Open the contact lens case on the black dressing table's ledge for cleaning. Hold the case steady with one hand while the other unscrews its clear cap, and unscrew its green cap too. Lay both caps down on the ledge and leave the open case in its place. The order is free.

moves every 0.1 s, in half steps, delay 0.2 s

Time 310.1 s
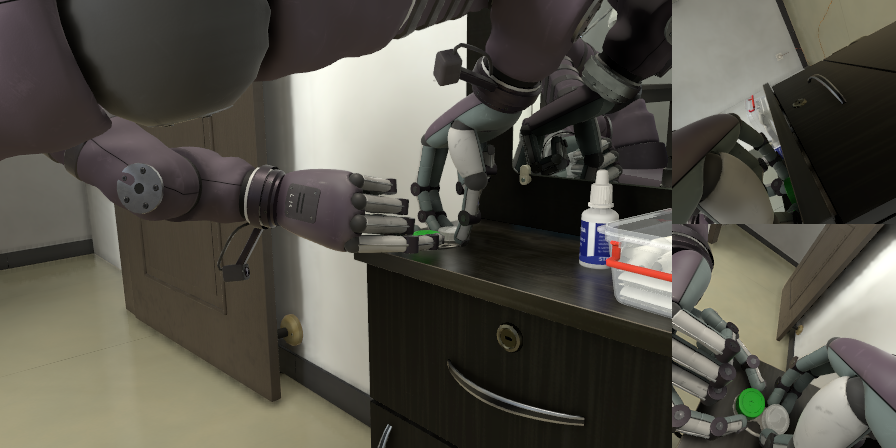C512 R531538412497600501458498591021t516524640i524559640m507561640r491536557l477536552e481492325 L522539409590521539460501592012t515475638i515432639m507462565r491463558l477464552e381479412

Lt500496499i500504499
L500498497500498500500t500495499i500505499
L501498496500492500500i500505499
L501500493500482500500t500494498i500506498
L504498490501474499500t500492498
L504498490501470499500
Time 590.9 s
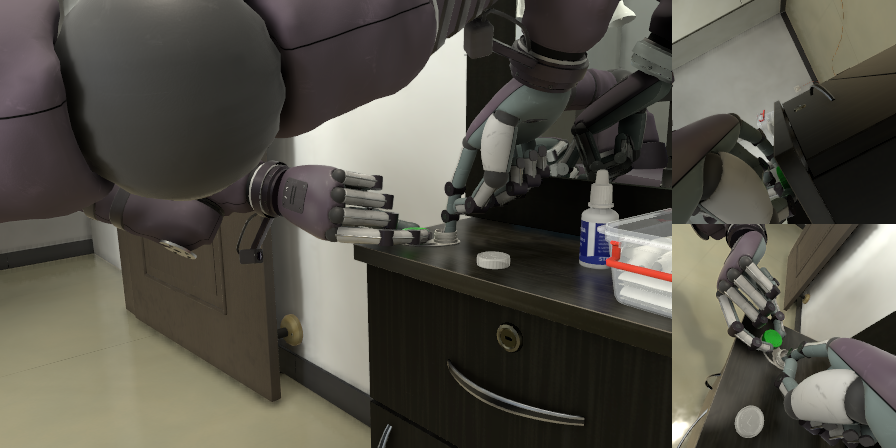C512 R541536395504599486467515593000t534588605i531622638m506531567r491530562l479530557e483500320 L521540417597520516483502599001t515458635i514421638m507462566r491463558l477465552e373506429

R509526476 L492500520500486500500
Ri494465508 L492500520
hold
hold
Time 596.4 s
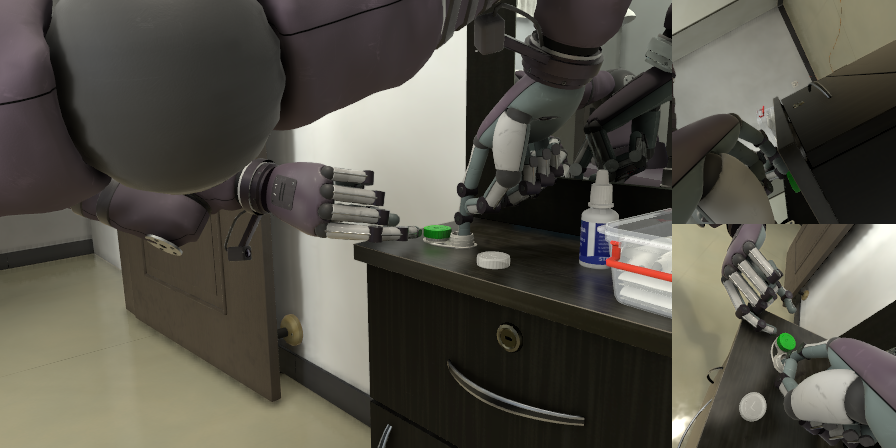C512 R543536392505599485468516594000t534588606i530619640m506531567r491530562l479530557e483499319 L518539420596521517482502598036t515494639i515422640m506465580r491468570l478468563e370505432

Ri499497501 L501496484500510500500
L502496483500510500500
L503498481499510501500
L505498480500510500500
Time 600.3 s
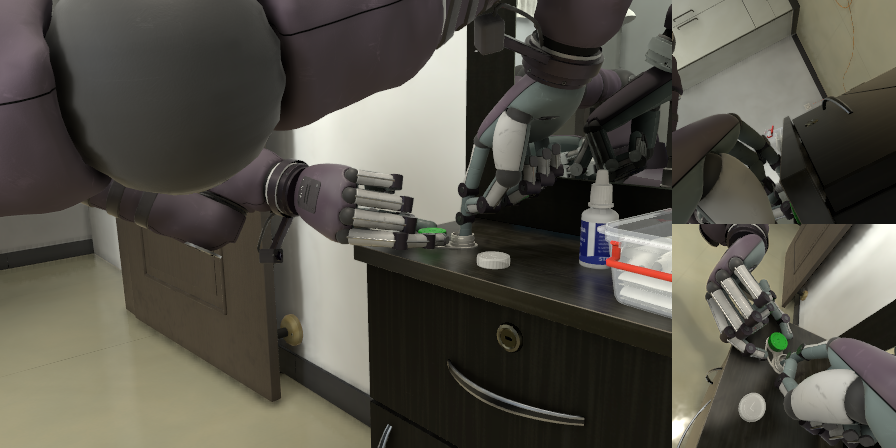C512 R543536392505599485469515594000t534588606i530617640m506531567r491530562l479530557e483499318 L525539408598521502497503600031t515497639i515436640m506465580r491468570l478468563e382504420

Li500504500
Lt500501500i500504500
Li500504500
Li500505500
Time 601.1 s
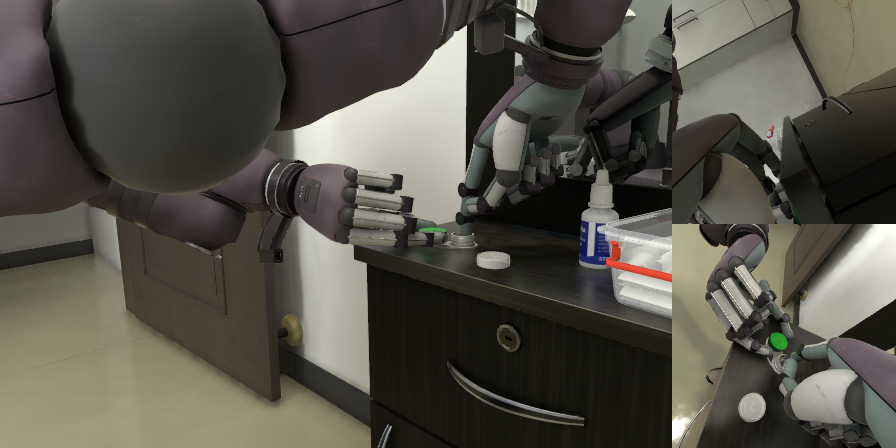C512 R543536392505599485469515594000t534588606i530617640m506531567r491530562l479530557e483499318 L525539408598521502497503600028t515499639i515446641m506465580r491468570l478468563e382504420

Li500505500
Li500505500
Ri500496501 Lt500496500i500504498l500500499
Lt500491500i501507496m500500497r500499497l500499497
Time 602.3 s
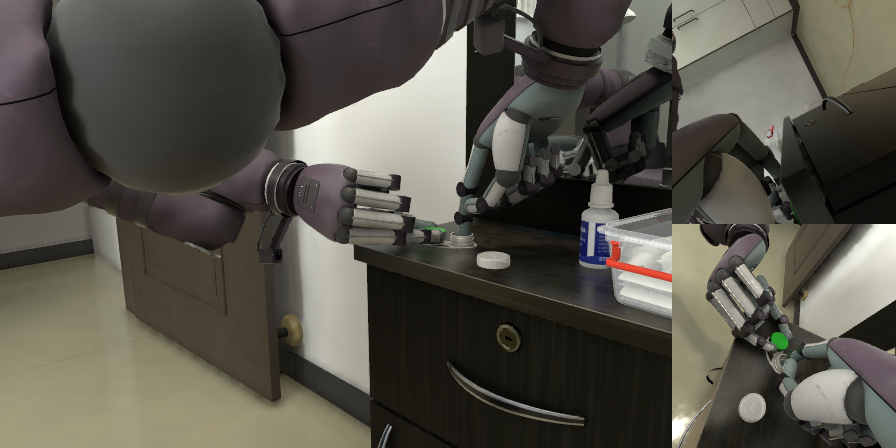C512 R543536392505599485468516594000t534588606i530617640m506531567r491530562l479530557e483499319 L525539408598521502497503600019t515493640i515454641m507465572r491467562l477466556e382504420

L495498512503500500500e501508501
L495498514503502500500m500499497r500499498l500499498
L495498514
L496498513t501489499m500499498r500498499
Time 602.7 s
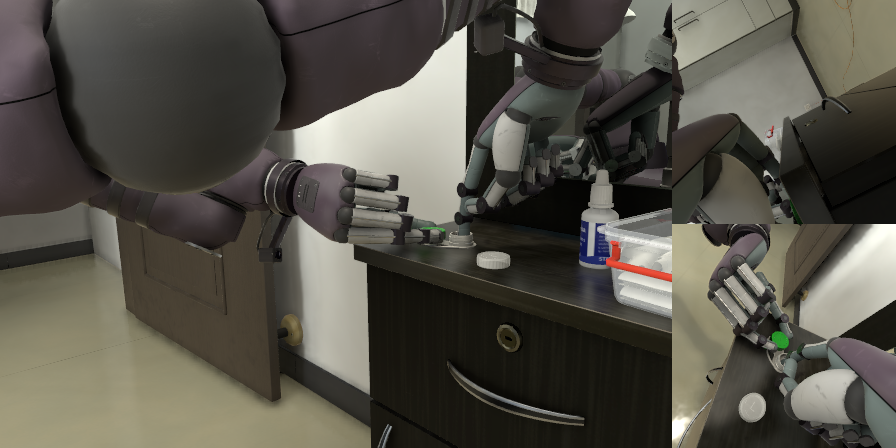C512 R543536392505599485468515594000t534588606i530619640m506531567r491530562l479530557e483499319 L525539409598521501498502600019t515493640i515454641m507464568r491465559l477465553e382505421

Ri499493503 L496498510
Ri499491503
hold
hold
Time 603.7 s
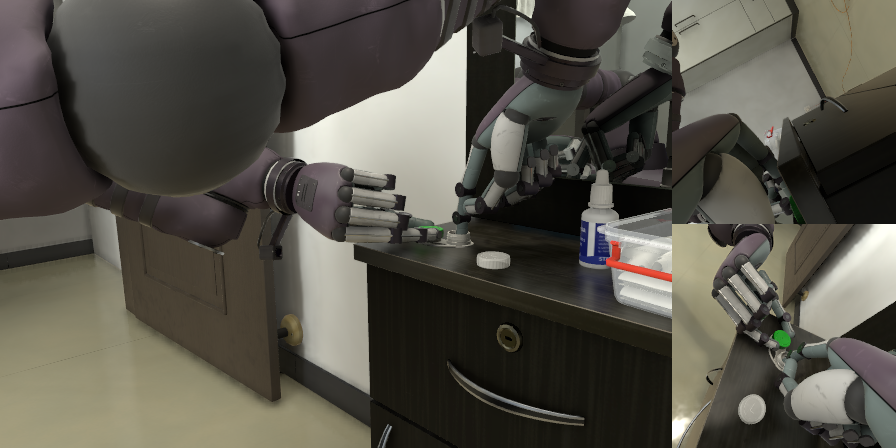C512 R543536392505599485468515594000t534588606i530620639m506531567r491530562l479530557e483499319 L524539410598521500499502600019t515493640i515454641m507463566r491463558l477465552e382505420

hold
Ri498487505
hold
hold
R501508493i498487504
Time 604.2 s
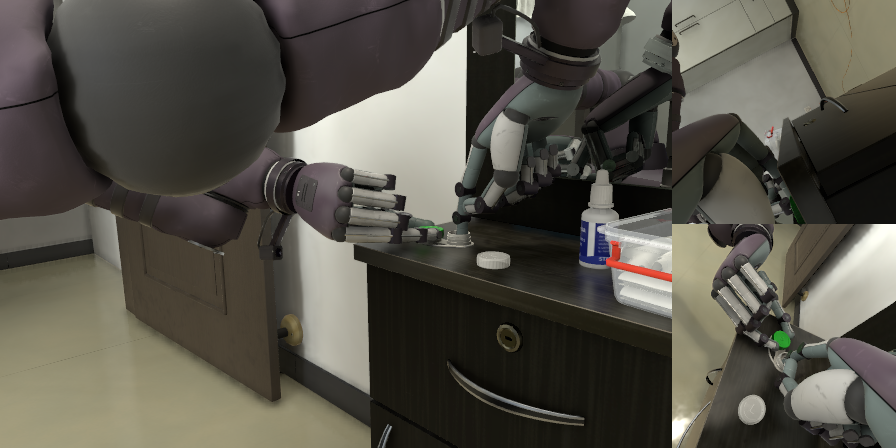C512 R543536392505599485468515594000t534588606i530619640m506531567r491530562l479530557e483499319 L524539410598521500499502600019t515493640i515453641m507463566r491463558l477465552e382505420

hold
hold
hold
hold
hold
Ri498487503
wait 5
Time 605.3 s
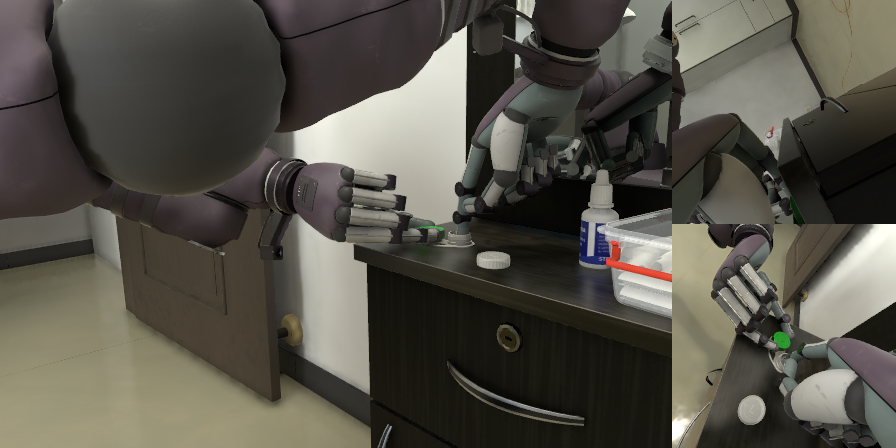C512 R543536392505599486468515594000t534588606i529617640m506531567r491530562l479530557e483499319 L524539410598521500500502600019t515493640i515453641m507463566r491463558l477465552e382505420

hold
Ri499487504
Lt500489499i503515492m500499500
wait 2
Ri498488504
hold
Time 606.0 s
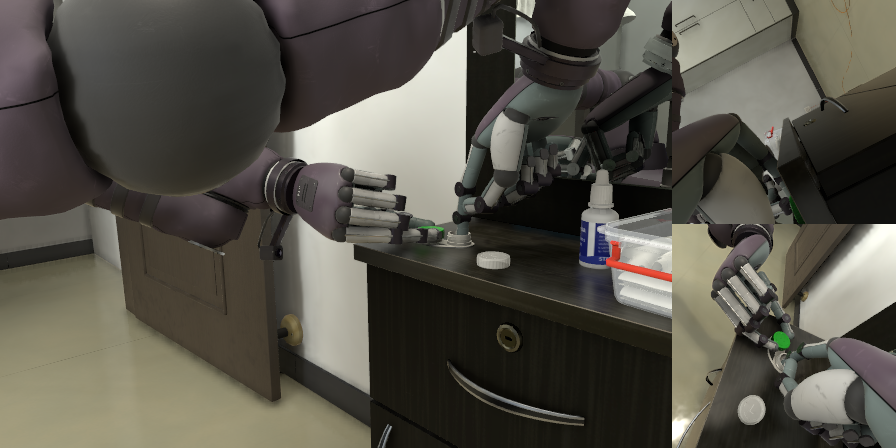C512 R543536392505599486468515594000t534588606i530617640m506531567r491530562l479530557e483499319 L524539410598521500500502600020t515492640i515453641m507462566r491463558l477465552e382505420

hold
hold
Ri497488504
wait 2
Lt500490499i503515493
L496498507t500495500i501507497
L495498509t500501500i499500500
L493498510t500503500i499498500
L493498510t500505500i500497500
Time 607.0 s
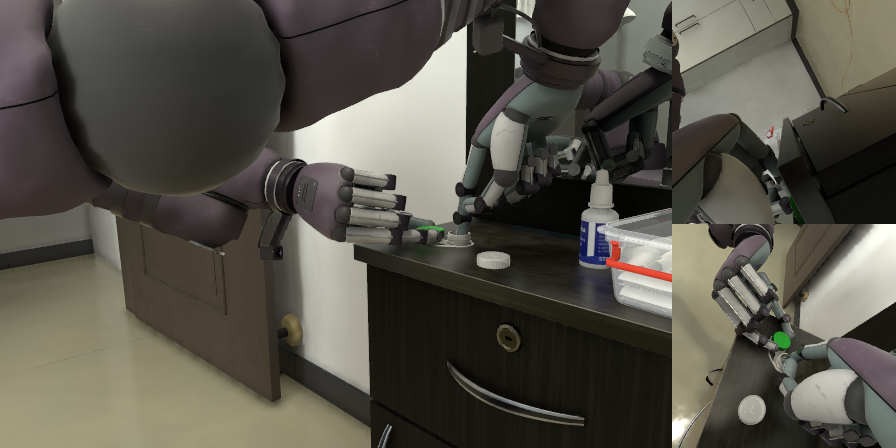C512 R543536392505599486468515593000t534588606i529617640m506531567r491530562l479530557e483499319 L524539410598521500499502600020t515493640i516453641m507462566r491463558l477465552e382505420

L493498507i500487499m500502503r500502503l500501503
Ri499492503 Lt500497500i501480498m500501504r500502506l500503506
Lt500492500i500484499m500502509r500502506l500503507
Ri500494502 Lt500489499i500494500m500502509r500501507l500502506
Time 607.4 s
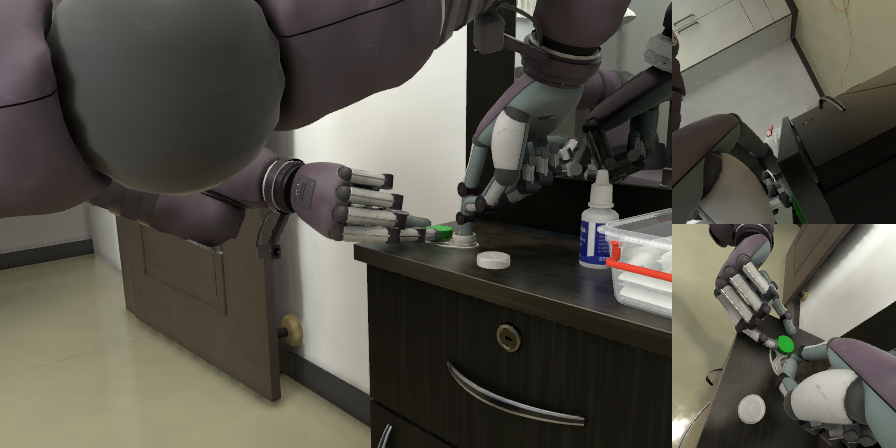C512 R543535392505599486468515594000t534588606i528613642m506531567r491530562l479530557e483499319 L524539412598521501499502600027t515497640i515447641m507463567r491464559l478465553e381505421

Ri500496501 Lt501489499m500501508r500502506l500501504
Ri500497501 Lm499500505r500502505
Ri500497500 Lt500496500i500501500
Ri500495501 Lm500500501l500500501
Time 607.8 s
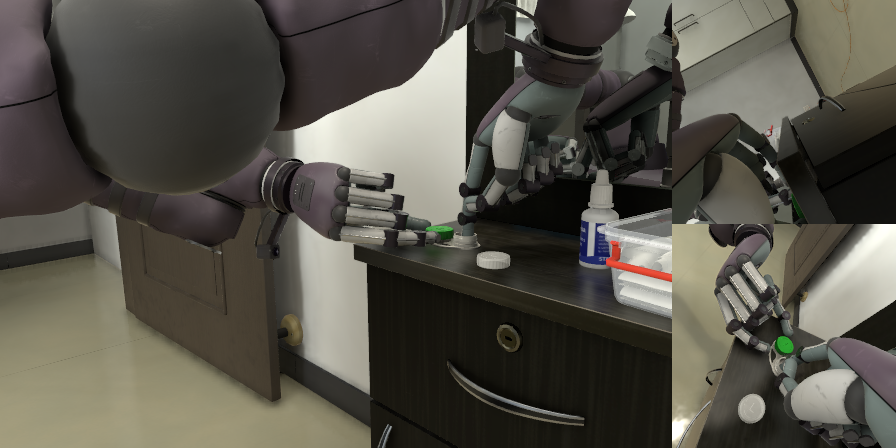C512 R543535392505599486468515594000t534588606i528612643m506531567r491530562l479530557e483499319 L523539412598521501499502600023t515487640i515433641m507465577r491467567l478468561e381505421

Ri500496501
Ri501498500
Ri501499500 L499498499
Ri501500500
Ri501499501 Lt500511500i500489500
L500498500
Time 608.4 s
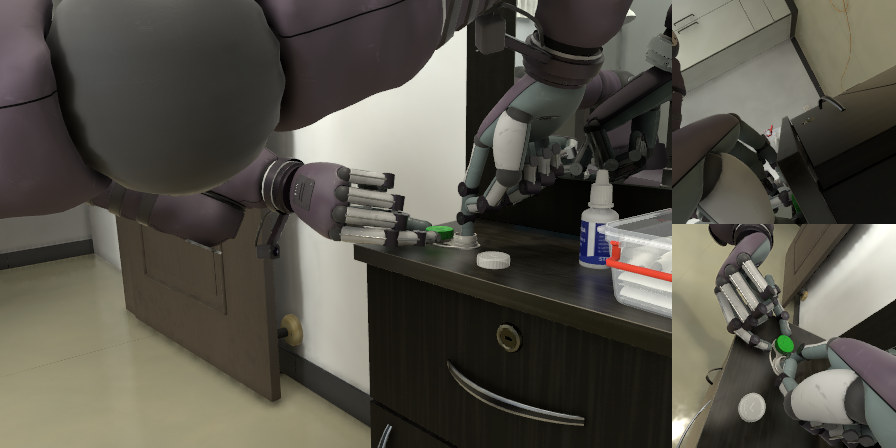C512 R543536392505599486468515594000t534588606i529614641m506531567r491530562l479530557e483499319 L523539412598521501499502600019t515483640i515433641m507465579r491468570l478468563e381505421

Ri501501500 L503498500
L506498500
Ri501502499 L510498498499498499500
Ri500501500 L514496496
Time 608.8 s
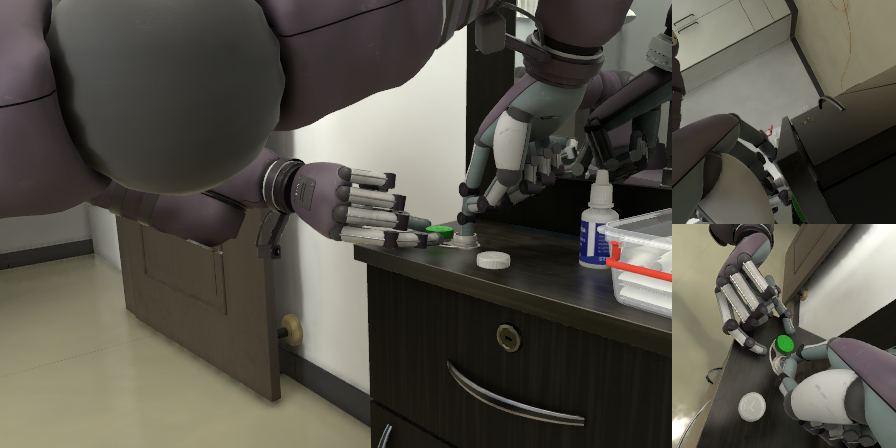C512 R543535392505599486468515594000t534588606i529614641m506531567r491530562l479530557e483499319 L524539412598521501499502600034t515493640i515423641m507465579r491468570l478468563e381505421

L518496495
L521496495500498500500
L521498492
L519498491
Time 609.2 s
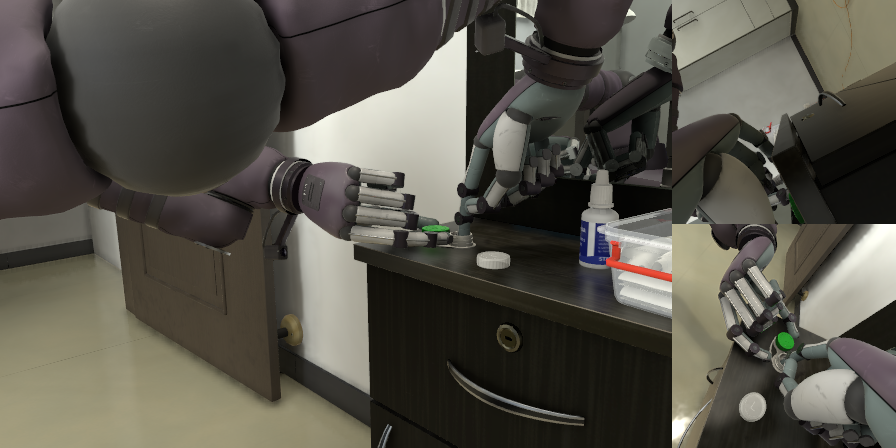C512 R543536392505599485468515594000t534588606i530619640m506531567r491530562l479530557e483499319 L526539411598520502498502600035t515494640i515423641m507465579r491468570l478468563e384507418

L511498491
L499498486
Ri499497501 L488498484
L482496484
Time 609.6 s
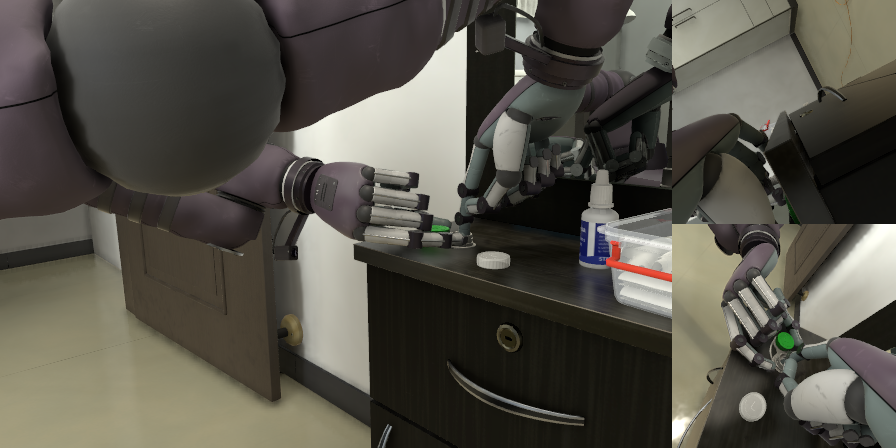C512 R543536392505599485468515594000t534588606i530619640m506531567r491530562l479530557e483499319 L530539410598521502497502600035t515494640i515423641m507465579r491468570l478468563e387509414

L482498484
Ri499496501 L485496487t500499500
L488498486
L488496486
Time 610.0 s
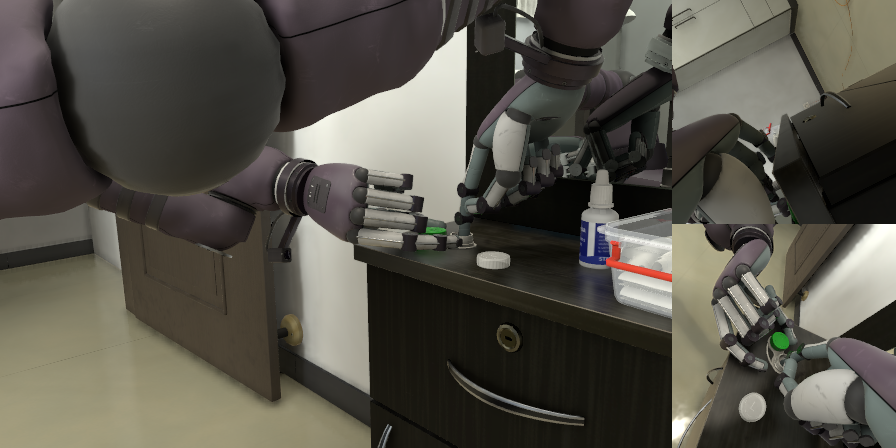C512 R543536392505599485468515594000t534588606i530619640m506531567r491530562l479530557e483499319 L527539408598521502497502600036t515494640i515423641m507465579r491468570l478468563e384506418

Ri499496501 L489496488
Lt500498500
Ri499496502 L494498497
Ri499494502 L496498504
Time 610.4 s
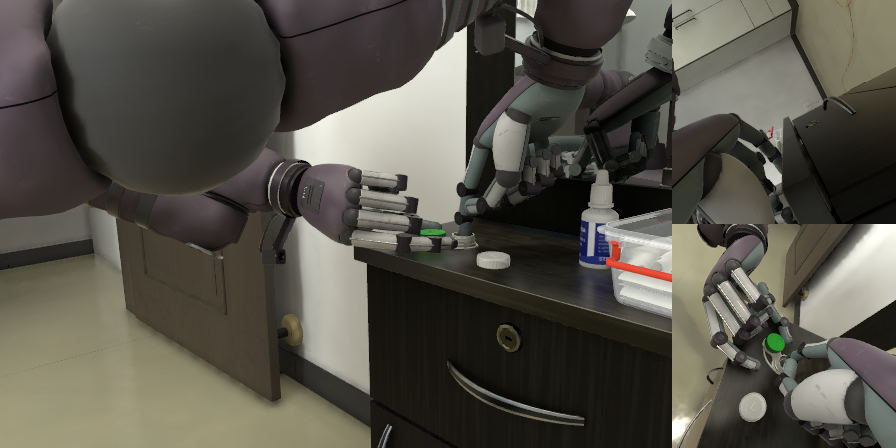C512 R543536392505599485468516594000t534588606i529618639m506531567r491530562l479530557e483499319 L526539406598521502497502600035t515494640i515423641m507465579r491468570l478468563e382504420

L495498512
Ri500495502 L492498517
Ri500494502 L491498519t500490500i500510500
Ri500494503 L492498517t500497500i500504500
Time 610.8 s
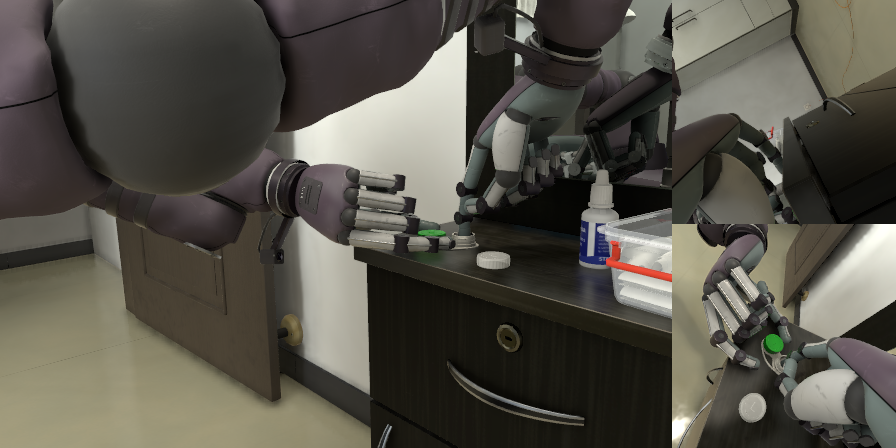C512 R543536392505599485468515594000t534588606i529618639m506531567r491530562l479530557e483499319 L525539407598521502497502600034t515493640i515423641m507465579r491468570l478468563e382504420

L494498513i500504500
Lt500501500i500504500
hold
Lt500498500
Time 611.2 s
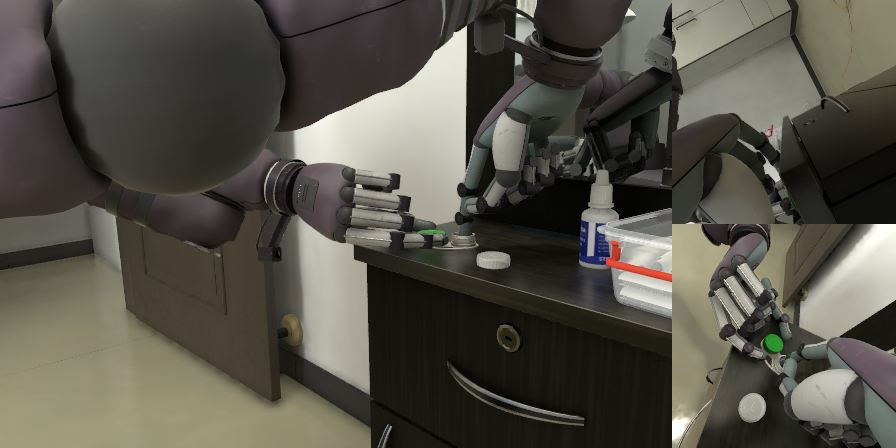C512 R543536392505599485468515594000t534588606i530618640m506531567r491530562l479530557e483499319 L525539409598521502497502600028t515489640i515428641m507465579r491468570l478468563e381504421

Lt500497500i500501500
Lt500498500i500502500
Lt501493499i501507498m500500498r500499498l500500498
Lt500498500i500502500m500500501r500500501l501500500
Li500497500m500500501r500500501l500500501
Ll500500501
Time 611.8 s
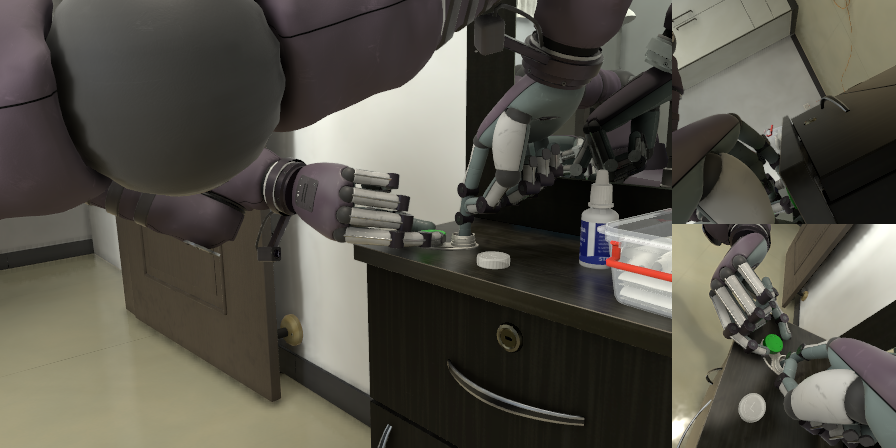C512 R543536392505599486468515594000t534588606i530618640m506531567r491530562l479530557e483499319 L524539409598521502497502600018t516483639i515436640m507465579r491467569l478468562e381504421

Ri499494501
hold
Lt500499500
Ri499494502 L497500497
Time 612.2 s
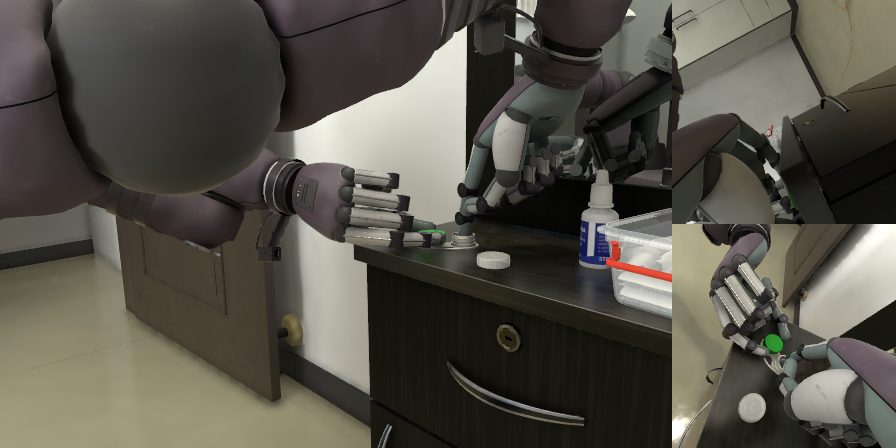C512 R543536392505599486468515594000t534588606i530618640m506531567r491530562l479530557e483499319 L524539409598521502497502600020t515484640i515432640m507465580r491468570l478468563e381504421

R498510496i499493503 Lt500494500i500504500e499506501
Ri499492503
R498512496i499493503 Lt500495500i500504500
L497500500t499500500i500504500
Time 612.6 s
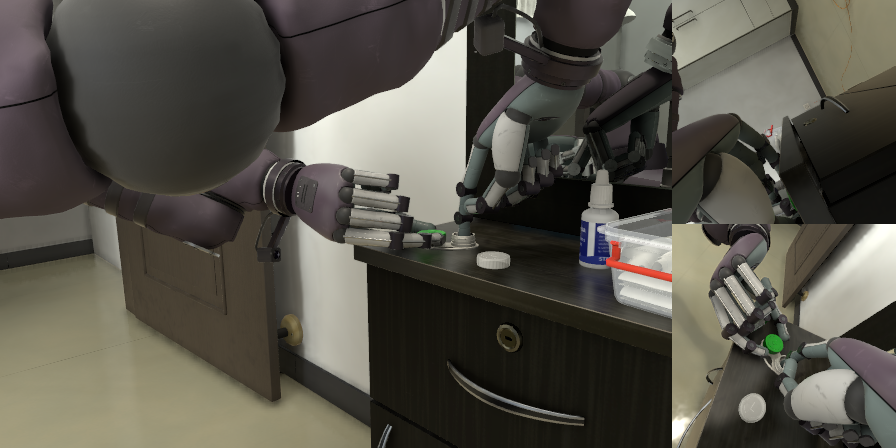C512 R543536392505599485468515594000t534588606i529618640m506531567r491530562l479530557e483499319 L524539409598521502497502600016t515481640i515434640m507465580r491468570l478468563e381504421

R498514496i500494502 Lt500501500i500504500
Ri500494502 Lt500493498i500506498m500500499r500500499
Lt502477494i502519492m500500496r500499497l500499497
Lt503464488i504531485r500500496l500500497
Lt504462486i505534482m500500496r500500496l500500497
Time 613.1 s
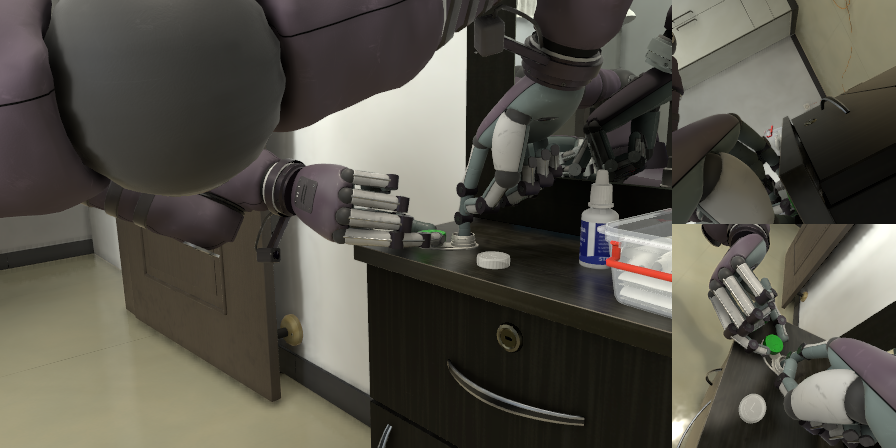C512 R543536392505599486468515594000t534588606i529617640m506531567r491530562l479530557e483499318 L524539409598521502497502600013t515480640i515438641m507465580r491468570l478468563e381504421

Li504535482m500500496r500500496l500499497
Li501535482m500500496r500499496l500499497
Lm500500496r500499497l500499497
Lm500500496r500499497l500499497
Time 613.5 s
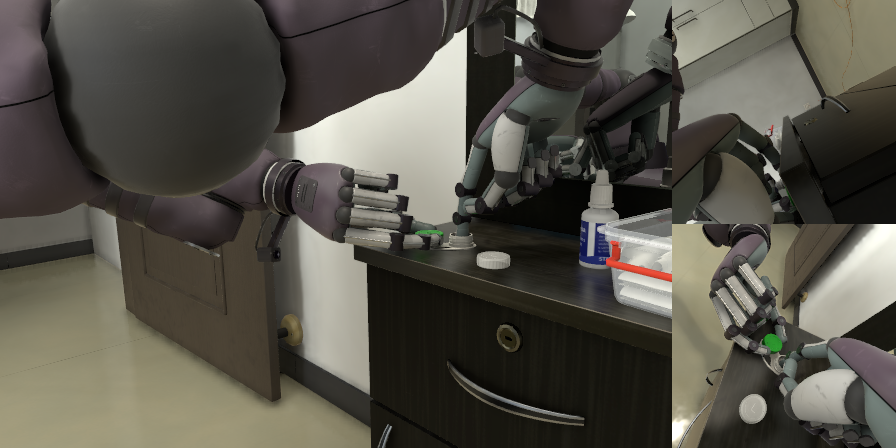C512 R543536392505599486468514594000t534588606i531617640m506531567r491530562l479530557e483499318 L524539409598521502497502600009t515476639i515439640m507465574r491467565l478467558e381505421

Ri498494503 Lm500500496r500499497l500499497
R501512496
Ri497494502 Lm500499497r500499497l500499498
Ri497495502
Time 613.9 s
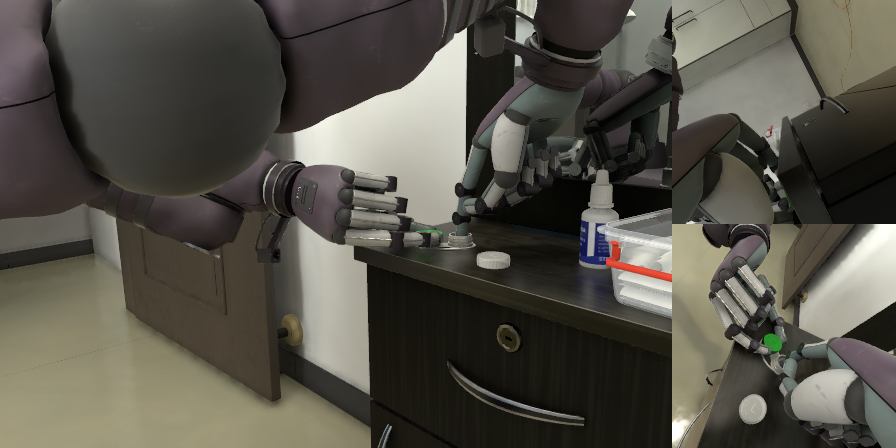C512 R543536392505599486468514594000t534588606i531618640m506531567r491530562l479530557e483499318 L524539409598521502497502600009t515476639i514439639m507465569r491466561l478466555e381505421

hold
Ri497494502 Lm500498499r500498499l499499499
Ri496494502 Lt501481495i503519493m500499500r500499500
Ri496495502 Lt499500500i500501500m500501500r500501500l500500501
Ri496494502 Lt500502500i500498500l501501501
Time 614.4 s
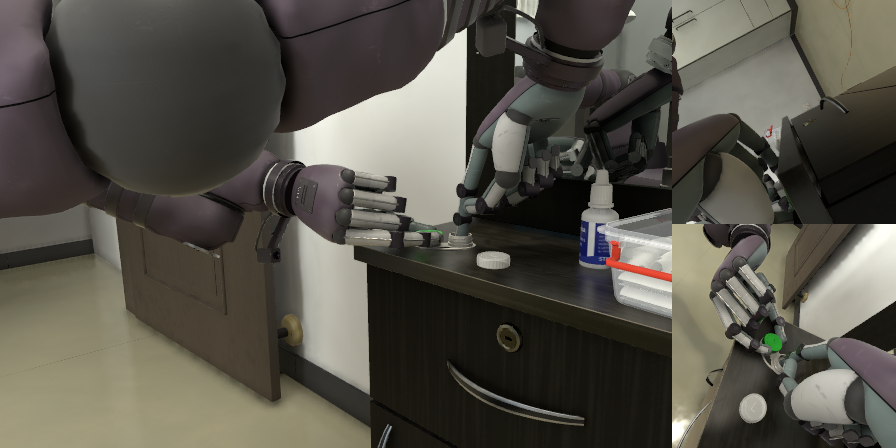C512 R543536392504599486468514593000t534588606i531618640m506531567r491530562l479530557e483499318 L524539409598521502497502600010t515476639i514439639m507463566r491464558l477465552e381505421

Lt500503500i499496500
Lt501503500i500496500
Ri497493502 Li500497500
Li500501500
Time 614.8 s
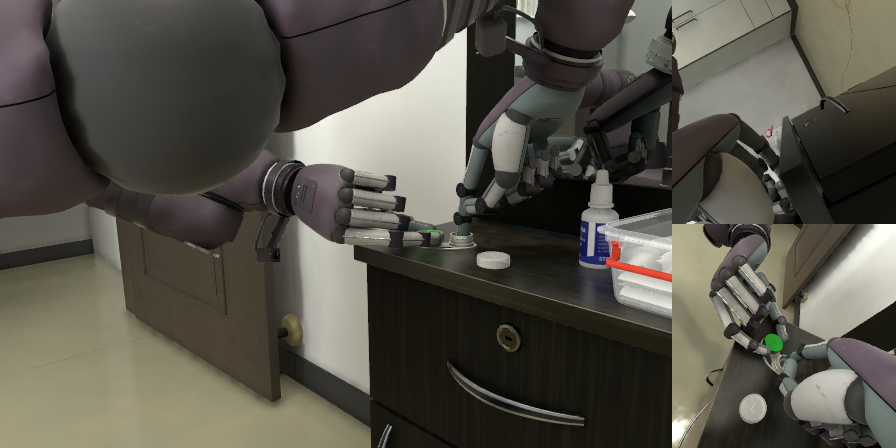C512 R543536392504599486468514593000t534588606i529618640m506531567r491530562l479530557e483499318 L524539409598521502497502600015t515479639i514435640m507464566r491466558l478465553e381504421

Lt500503500i501501500m500501506r500501506l500502504
Lm500501507r500501508l500502506
Lt499501500i501499501m500501508r500501508l500502506
Ri498493503 Lm500500508r500501506l500501505
Lr500501504
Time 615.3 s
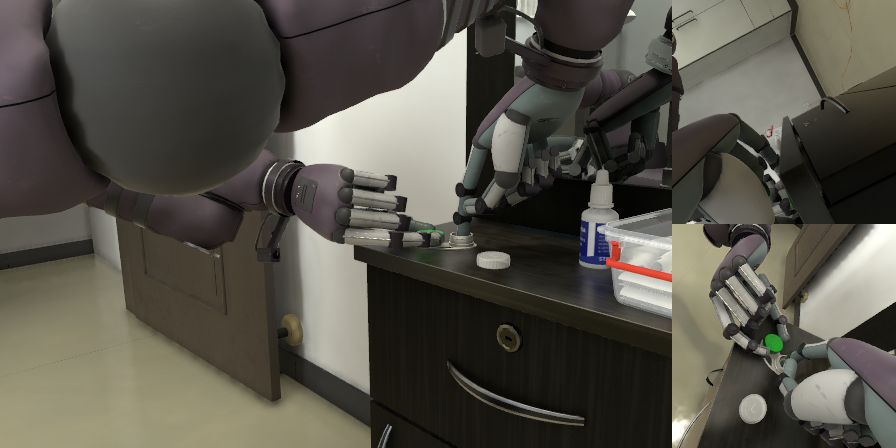C512 R543536392504599486468514593000t534588606i529618640m506531567r491530562l479530557e483499318 L524539409598521502497502600018t515483639i515435640m507465572r491467564l478467558e381504421

Ri498492503 Lr500501503l500500502
Lm500499502l500500501
L496498499l500500501
L494498497
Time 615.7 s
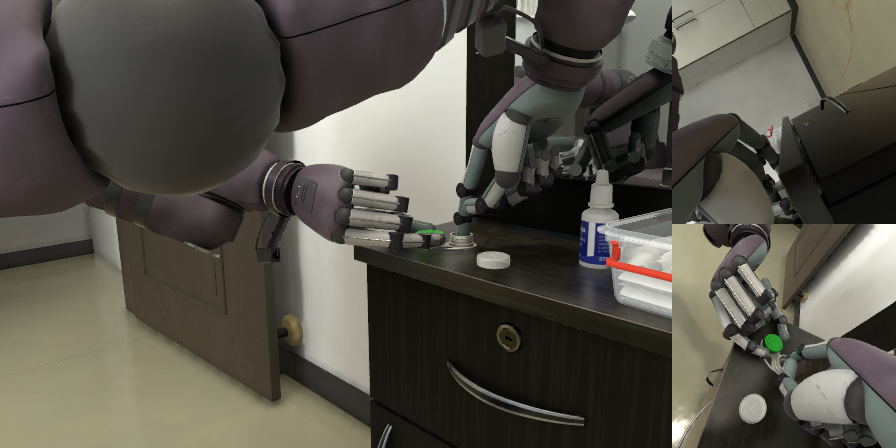C512 R543536392504599486468514594000t534588606i529618640m506531567r491530562l479530557e483499318 L524539409598521502497502600018t515483639i515434641m507465579r491468570l478468562e381504421

hold
L496498499
hold
hold
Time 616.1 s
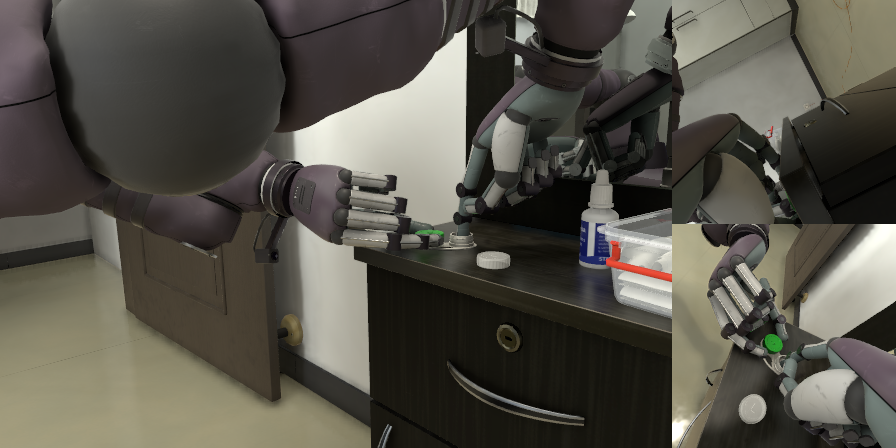C512 R543536392504599486468514594000t534588606i529618640m506531567r491530562l479530557e483499318 L524539409598521502497502600018t515483639i515434641m507465580r491468570l478468562e381504422

L497496500
L496496499t500495500i500506500
hold
Lt500495500i500506500
Lt501495499i501507498
Lt502480495i503521491m500500497r500499497l500500498
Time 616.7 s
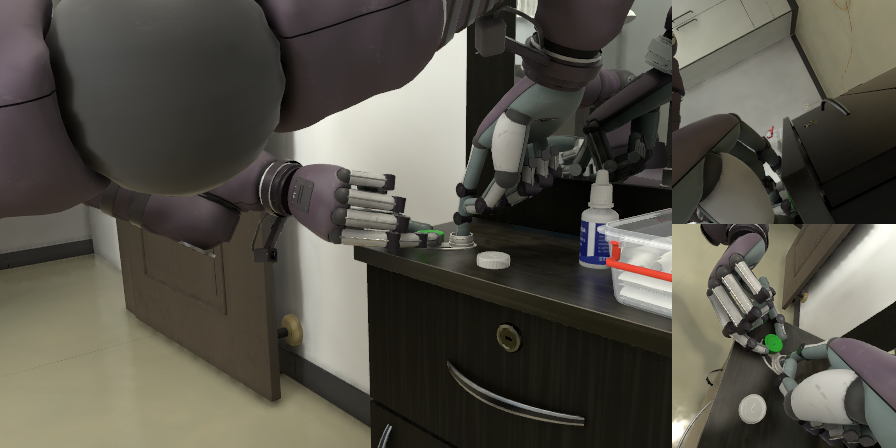C512 R543536392504599486468514594000t534588606i529618640m506531567r491530562l479530557e483499318 L523539409598521502497502600013t515480640i515438641m507465580r491468570l478468562e380504422

Ri497492502 Lt503466489i504533483m500500496r500500496l500500497
Lt504462486i505536480m500500496r500500496
Lt503462486m500500496r500499496l500500497
Lm500500496r500499496l500499497
Ri498492503 Lt502466488i504533483m500500496l500499497
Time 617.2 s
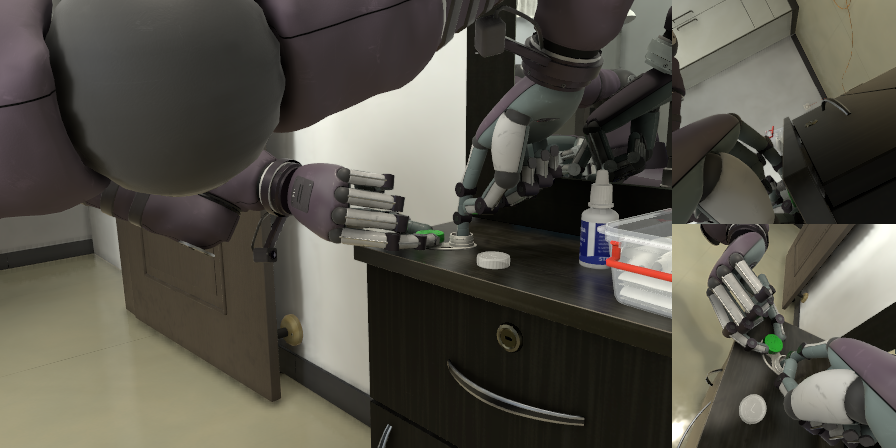C512 R543536392504599486468514594000t534588606i529618640m506531567r491530562l479530557e483499318 L523539409598521502497502600010t516477639i516440640m507465576r491468566l478468560e380504422

Ri499491503 Lt502473492i503526489m500500496r500499497l500499497
Lt501481495i502519493m500500496r500499497l500499497
Ri499492503 Lt501484496i502517494m500500496r500499497l500499497
Lt502481495i504519493m500499496r500499497l500499497
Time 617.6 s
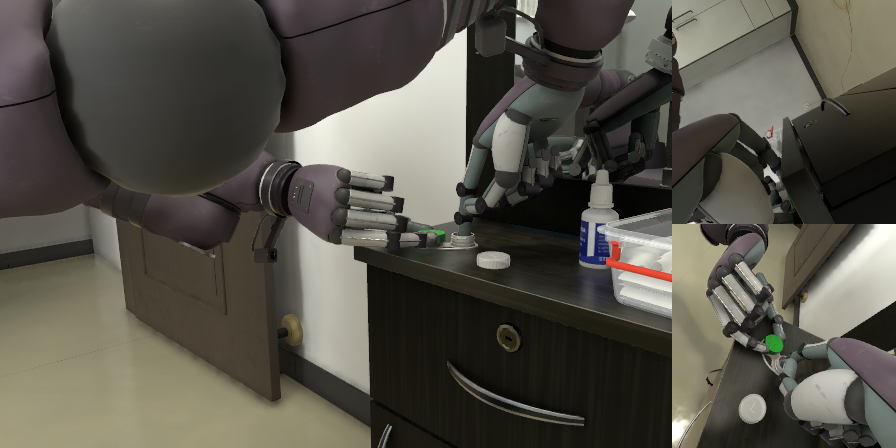C512 R543536392504599486468514594000t534588606i529617640m506531567r491530562l479530557e483499318 L523539409598521502497502600010t515478639i513440640m507464571r491466561l478467556e380504422

Ri499493502 Lt502479495i504521492l499499498
Ri499493502 Lm500498498r500498498l499499499
Ll499499499
Lt501479494
Lt501475493i502524490l500499500
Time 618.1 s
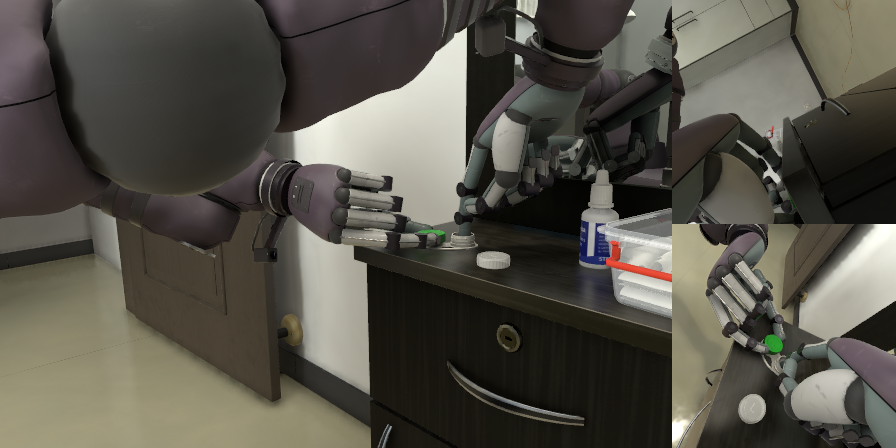C512 R543536392505599486468514594000t534588606i529617640m506531567r491530562l479530557e483499318 L523539409598521502497502600012t516478640i516440640m507463566r491464557l477465552e380504422

Lt501471491i502528487
Ri499494503 Lt502468489i502531485
Lt503464487i504534482
Lt503467489i505531485
R496514496491504498500 Lt501475492i501525489m500500499l500500499
R488514492491514498500i500495502 L499496501501498499500i503524490
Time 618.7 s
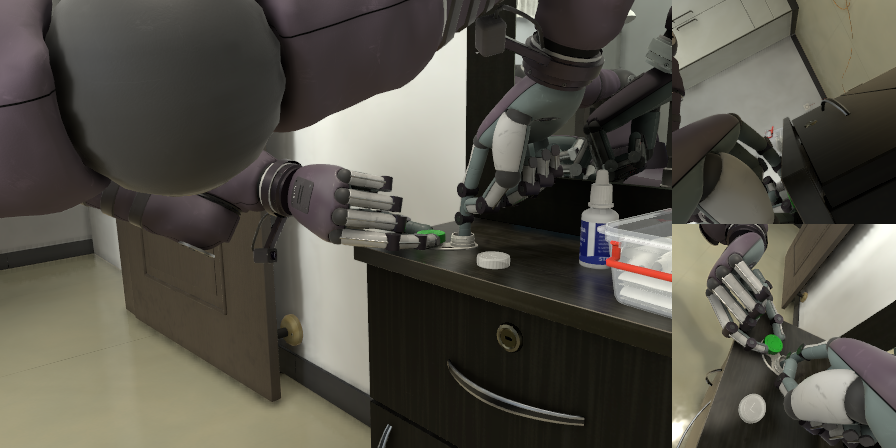C512 R543536392505599486468514594000t534588606i529617641m506531567r491530562l479530557e483499318 L523539409598521502497502600011t516477639i517440640m507462565r491464557l477464552e380504422

R483514490490522496500i500495501e502512459 L500496503t502474492i505525489
R480516487490526496500e502512450 L500496503500496500500t503469490i505530486m500500501
R477516487490528496500i500495501e503514455 L502496504500496500500t502476493i504524490
R475516488490530499500i500494502 L502498504500496500500t501479494i502521491
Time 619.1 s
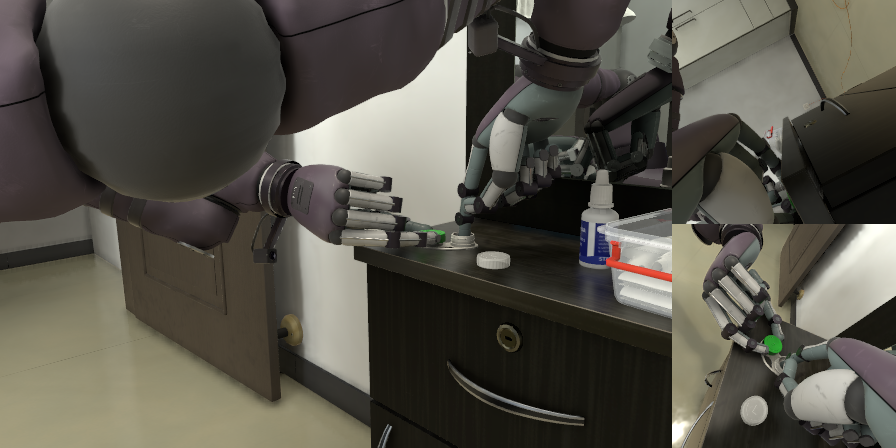C512 R541536391503599486475515596000t534588605i529618640m506531567r491530562l479530557e484500313 L523539409598520503497502600011t516478639i515440640m507462564r491464557l477464551e380504423

R475516488490530499500 L502498504500496500500
R474516490490530499500i501492503 L500498503500496500500t500476493i502524490l500500501
R477516490490524499500 Lt501471491i504528487
L500496503t502467488i505532484
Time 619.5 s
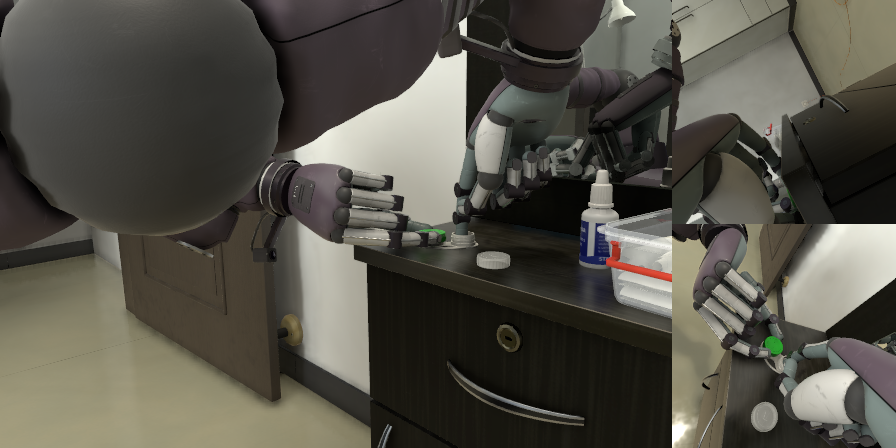C512 R538536390501599485489515598000t534588605i528620639m506531567r491530562l479530557e484501307 L524539410598521505495502600012t516478639i515440640m507462566r491464557l477464551e380504423

Ri502490503 Lt503463486i504536481
Lt503458483i502540477
Ri502489504 Lt504455480i506543474
Li507543474
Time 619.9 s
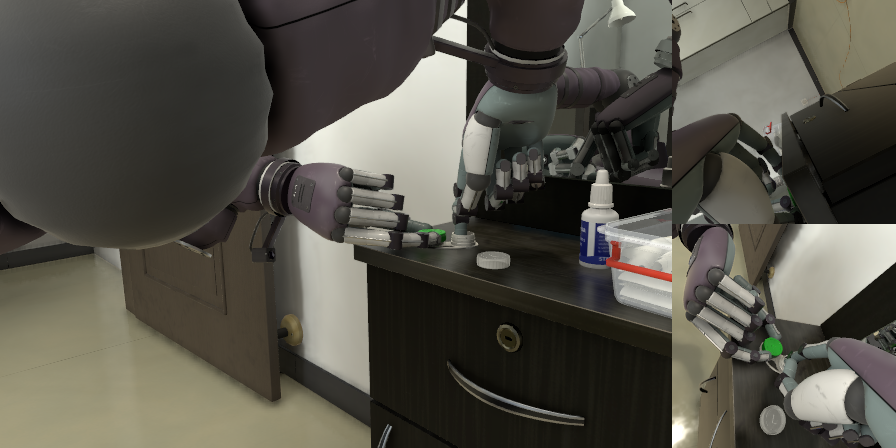C512 R536536390499599485500515599000t534588605i528620639m506531567r491530562l479530557e483500302 L524539410598521506494502600011t516477639i515440640m507462566r491464557l477464552e379504423

Ri503489504 L501496501501498499500t506451476i508548468
R494516495i503488504 L501498501t506449474i508552464
R493518493486496501500 L502498504500496500500i508555462
R490520493 L502498507500496500500t505455476i509559461
